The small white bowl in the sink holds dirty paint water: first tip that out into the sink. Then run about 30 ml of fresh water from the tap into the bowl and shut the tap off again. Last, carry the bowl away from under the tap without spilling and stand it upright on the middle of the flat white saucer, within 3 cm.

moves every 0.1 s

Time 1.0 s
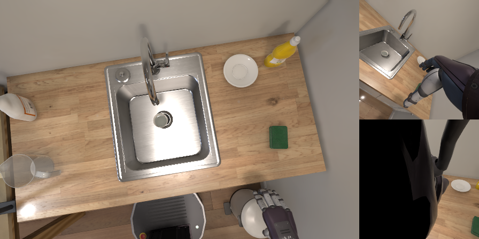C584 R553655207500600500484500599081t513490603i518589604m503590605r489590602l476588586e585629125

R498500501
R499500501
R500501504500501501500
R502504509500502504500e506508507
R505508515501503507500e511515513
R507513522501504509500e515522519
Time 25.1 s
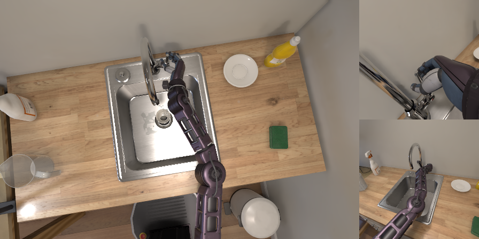C584 R487712333433535566570500571020t513523604i518555605m504558606r490556602l476558592e526704225

R501498497
R508499497i500499499m500491496
R514499498r499500500
R516499499i500501500
R512499500m499501500r500501500
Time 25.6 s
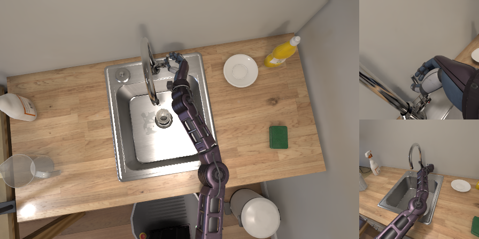C584 R490712332433535566570500571016t513523604i518554605m504549602r489555602l476558592e530704225

Rm499506503
Ri500501500m500506503
Rm500504502
hold
R499499499m500501500
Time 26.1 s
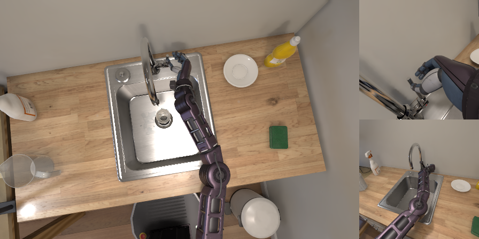C584 R493712333433535566570500571019t513523604i517556605m503555605r490556602l476558592e530704225

hold
hold
hold
hold
hold
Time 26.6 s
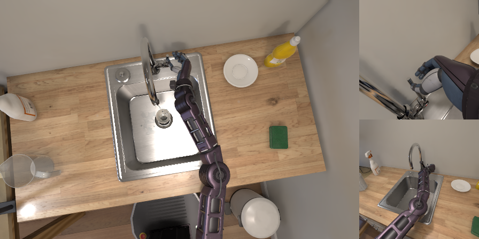C584 R493712333433535566570500571020t512523604i517556605m503556605r490556602l476558592e530704225

hold
hold
hold
hold
hold
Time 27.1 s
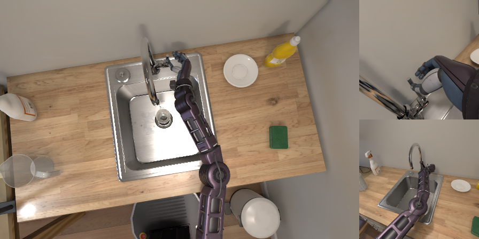C584 R493712333433535566570500571020t512523604i517556605m503556605r490556602l476558592e530704225

hold
hold
hold
hold
hold
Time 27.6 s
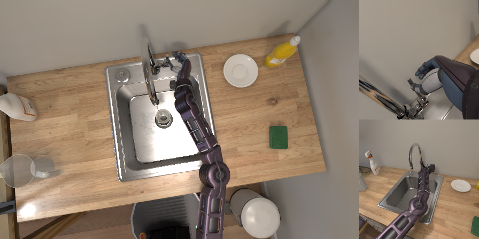C584 R493712333433535566570500571020t512523604i517556605m503556605r490556602l476558592e530704225

hold
hold
hold
hold
hold
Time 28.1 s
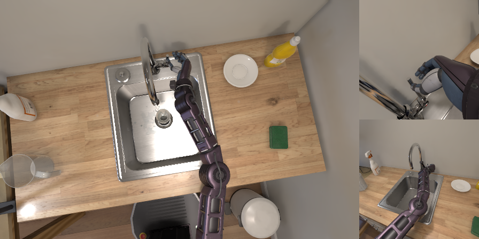C584 R493712333433535566570500571020t512523604i517556605m503556605r490556602l476558592e530704225

hold
hold
hold
hold
hold
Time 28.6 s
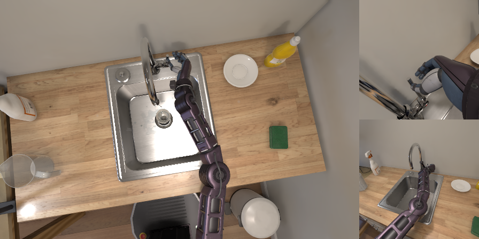C584 R493712333433535566570500571020t512523604i517556605m503556605r490556602l476558592e530704225

hold
hold
hold
hold
hold
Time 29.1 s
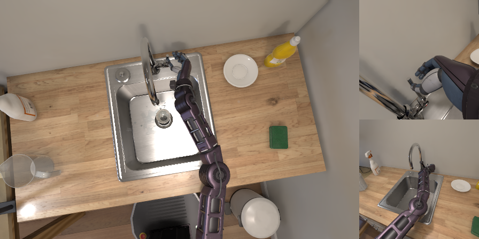C584 R493712333433535566570500571020t512523604i517556605m503556605r490556602l476558592e530704225

hold
hold
hold
hold
hold
